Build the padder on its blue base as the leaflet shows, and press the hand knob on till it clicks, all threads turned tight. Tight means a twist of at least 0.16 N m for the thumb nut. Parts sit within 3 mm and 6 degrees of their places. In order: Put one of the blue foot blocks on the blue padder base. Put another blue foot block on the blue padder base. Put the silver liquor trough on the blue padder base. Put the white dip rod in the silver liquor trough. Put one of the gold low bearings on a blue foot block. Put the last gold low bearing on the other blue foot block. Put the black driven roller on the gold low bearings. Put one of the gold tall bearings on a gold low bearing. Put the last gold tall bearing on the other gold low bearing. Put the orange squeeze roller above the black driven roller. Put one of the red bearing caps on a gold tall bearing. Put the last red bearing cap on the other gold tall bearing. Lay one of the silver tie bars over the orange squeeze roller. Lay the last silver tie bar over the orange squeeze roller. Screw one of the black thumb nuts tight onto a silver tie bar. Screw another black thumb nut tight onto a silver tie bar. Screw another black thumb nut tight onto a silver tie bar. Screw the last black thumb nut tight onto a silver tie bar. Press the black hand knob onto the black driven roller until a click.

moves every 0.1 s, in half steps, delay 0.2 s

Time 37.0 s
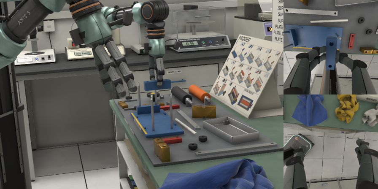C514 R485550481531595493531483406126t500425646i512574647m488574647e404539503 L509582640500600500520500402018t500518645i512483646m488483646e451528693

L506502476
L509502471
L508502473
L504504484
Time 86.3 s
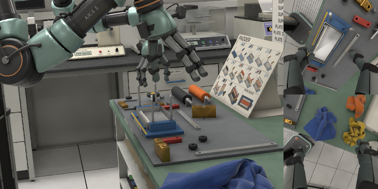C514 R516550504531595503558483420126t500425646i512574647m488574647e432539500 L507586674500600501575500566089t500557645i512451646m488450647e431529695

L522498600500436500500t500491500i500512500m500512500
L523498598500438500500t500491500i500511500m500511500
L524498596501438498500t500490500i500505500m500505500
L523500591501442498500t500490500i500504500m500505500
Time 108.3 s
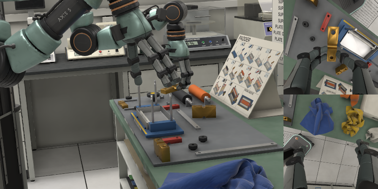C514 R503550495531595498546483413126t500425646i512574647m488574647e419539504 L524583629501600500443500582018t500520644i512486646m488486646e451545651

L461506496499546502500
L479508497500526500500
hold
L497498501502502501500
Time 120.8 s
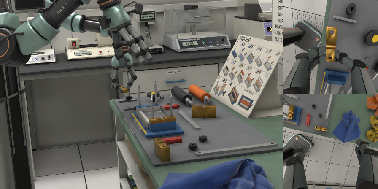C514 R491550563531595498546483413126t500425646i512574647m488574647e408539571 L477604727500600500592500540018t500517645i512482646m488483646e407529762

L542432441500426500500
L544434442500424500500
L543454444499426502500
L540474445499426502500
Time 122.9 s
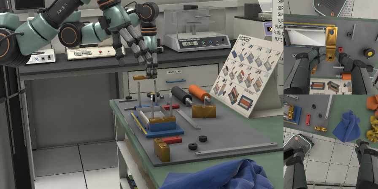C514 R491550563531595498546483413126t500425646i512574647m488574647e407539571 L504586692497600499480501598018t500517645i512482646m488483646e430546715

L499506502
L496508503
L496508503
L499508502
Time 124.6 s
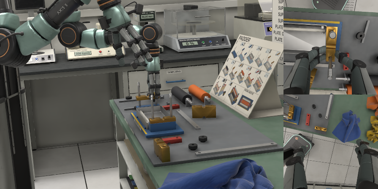C514 R491550563531595498546483413126t500425646i512574647m488574647e407539571 L505607691497600498480501598018t500517645i512482646m488483646e430546714

L499508502
hold
hold
hold
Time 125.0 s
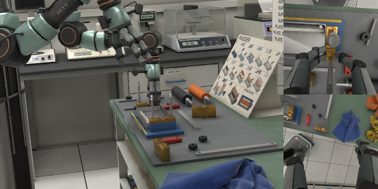C514 R491550562531595498546483413126t500425646i512574647m488574647e407539571 L505612691497600498480501598018t500517645i512483646m488483646e430546714

Lt500480491i500517493m500516494
Lt500493497i500506498m500506498
L499498502t500501500i500499500m500499500
L499492502t500502500i500498500m500498500
L499468502t500503500i500497500m500497500
L499440502t500503500i500496500m500496500
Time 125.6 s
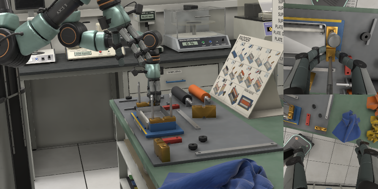C514 R491550562531595498546483413126t500425646i512574647m488574647e407539571 L505612691497600498480501598020t500519645i512482646m488482646e430546714

L497414501t500512500i500488500m500488500
L496400503t500517500i500484500m500484500
L502406505500496500500t500514500
L510424515499488502500m500492500
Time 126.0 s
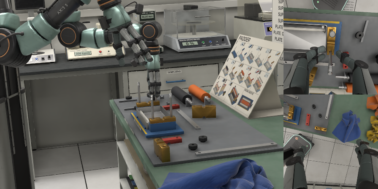C514 R491550563531595498546483413126t500425646i512574647m488574647e407539571 L505598691497600498480501598035t500527645i512474647m488474646e430546714

L527456533499466502500t500503500
L543480554502444501500
L550502567502430501500
L554516571501424498500
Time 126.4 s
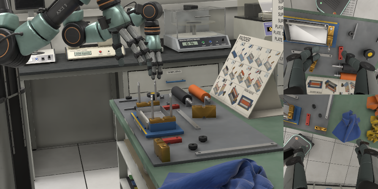C514 R491550562531595498546483413126t500425646i512574647m488574647e407539571 L509584696498600498464501593057t500537645i512464646m488464646e438545722

L556530572501422498500
L558542573501422498500
L556548572503422499500
L557548571503422499500
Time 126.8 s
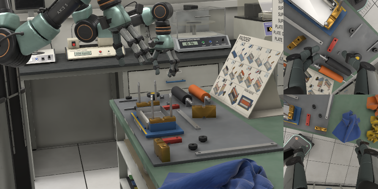C514 R491550563531595498546483413126t500425646i512574647m488574647e407539571 L521589711499600498420500560057t500538645i512463646m488463646e447541736

L554544567503426499500
L548540561501434498500
L535530547501450498500
L524520532501464498500
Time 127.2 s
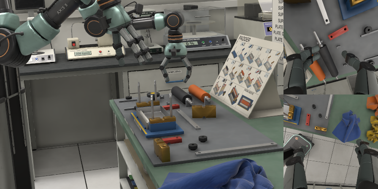C514 R491550563531595498546483413126t500425646i512574647m488574647e407539571 L531598724499600499401499515057t500538645i512463646m488463646e454537739

L514512519501478498500
L508506514503486499500
L504504509503490499500
L502502505501494498500
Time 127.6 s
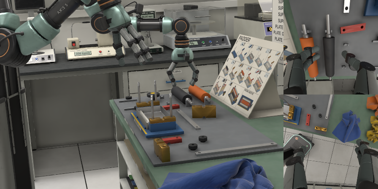C514 R491550563531595498546483413126t500425646i512574647m488574647e407539571 L538604732500600499401499485057t500538645i512463646m488463646e460534740

L501500503
hold
L498498499500500500500
hold
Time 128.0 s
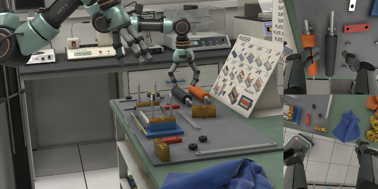C514 R491550563531595498546483413126t500425646i512574647m488574647e407539571 L539605733500600500402500481057t500538645i512463646m488463646e460534740

L498498503
L494508524
L489522549
L485540560500498500500
L488552555
L490556534
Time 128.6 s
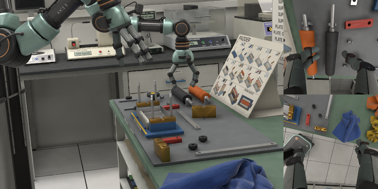C514 R491550562531595498546483413126t500425646i512574647m488574647e407539571 L538607738500600500402500481057t500538645i512463646m488463646e460533743

L496546511
L498530499
L497516496
hold
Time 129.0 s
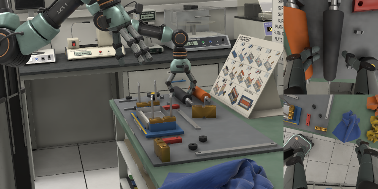C514 R491550563531595498546483413126t500425646i512574647m488574647e407539571 L536618746500600500402499480057t500538645i512463646m488463646e462532743

hold
hold
hold
Lt500496500i500504500m500504500
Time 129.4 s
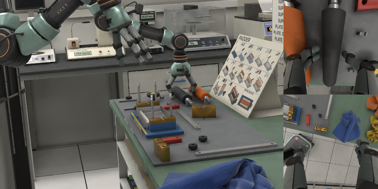C514 R491550563531595498546483413126t500425646i512574647m488574647e407539571 L536621745500600500402500481057t500538645i512463646m488463646e462532741

L499498502t500488500i500512500m500512500
Lt500488500
Lt500498500i500502500m500501500
Lt500492498i500506499m500506499
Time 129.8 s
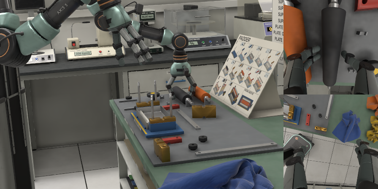C514 R491550563531595498546483413126t500425646i512574647m488574647e407539571 L536621746500600500402500481045t500531646i512469647m488469647e462532742

Lt500483495i500511497m500511497
L497492501t500476491i500517495m500518495
L498468499t500478492m500515496
L499438497t500476491i500518495m500518495
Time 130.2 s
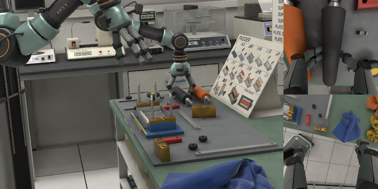C514 R491550563531595498546483413126t500425646i512574647m488574647e407539571 L536621746500600500402500480037t500528645i512474646m488474646e462532742

L495412484
L486400464500502500500
L477410439500506500500t500478492i500519494m500519494
L470430419500506500500
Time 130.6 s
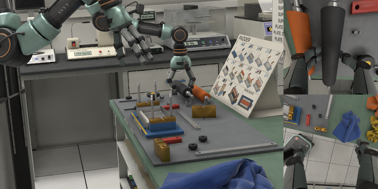C514 R492550563531595498546483413126t500425646i512574647m488574647e407539571 L536611745500600500402500480035t500526645i512474646m488474646e458533746

L467440404499506502500
L468442406500506500500
L471442408498508499500
L468442406498508499500
